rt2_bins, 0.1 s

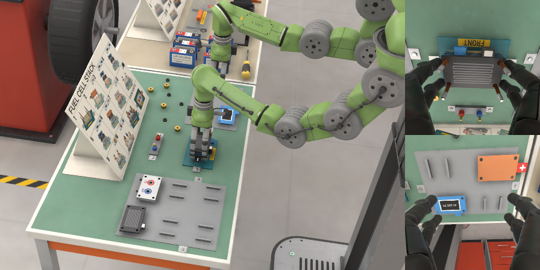R 522 -290 120, 0 0 -100, -2 -100 0, 108, tips 18 -62 147, 18 62 147, -18 62 147, -18 -61 147. L 543 -21 54, 0 0 -100, -1 100 0, 92, tips 18 55 147, 18 -53 147, -18 -54 147, -18 54 146. Base. Camera 401 1306 1296, 8 -73 -67, -99 -15 5

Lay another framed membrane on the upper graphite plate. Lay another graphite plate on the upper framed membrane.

0 128 128 128 128 128 128 36 128 128 128 128 128 128 128 128 128 128 128 128 128 128 128 128 128 128 58 128 130 128 128 126 128 128 126 128 128 131 128 128 128 128
